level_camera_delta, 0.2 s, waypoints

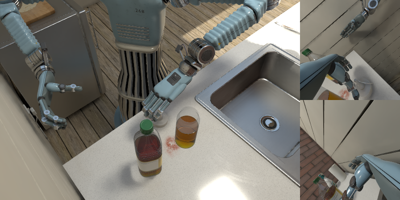R -272 657 486, 97 14 -21, -21 0 -98, 108, tips 16 23 126, 25 155 127, 7 155 127, -11 156 122, -27 154 104. L 13 768 555, 0 100 0, 79 0 61, 88, tips 16 -37 127, 25 -141 127, 6 -141 127, -11 -143 122, -27 -144 107. Camera 867, -2 80 60, 100 3 0

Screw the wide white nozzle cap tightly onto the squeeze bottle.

R500500500t500499500i500501500m500500500r500500500l499502498 L499540499500500500491t500495500i500505500m500505500r500505500l500504499
